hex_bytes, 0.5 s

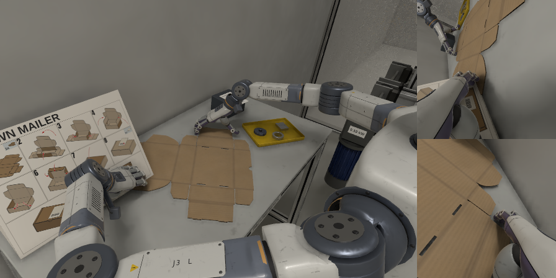R 79 669 985, 12 99 -1, -99 12 8, 96, tips 15 -36 106, 22 130 106, 3 133 107, -13 131 105, -30 124 84. L -225 666 619, -29 91 28, -71 -1 -70, 96, tips 15 36 107, 21 -130 107, 4 -130 109, -12 -130 104, -31 -125 83. Base. Camera 675, 4 57 82, 100 -7 0

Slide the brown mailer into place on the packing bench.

84679F80E7FC81A8470008008008008008008008047E68178008008008008008007F57FD803800800800000800800800800800800800800800800800800800800800800800800
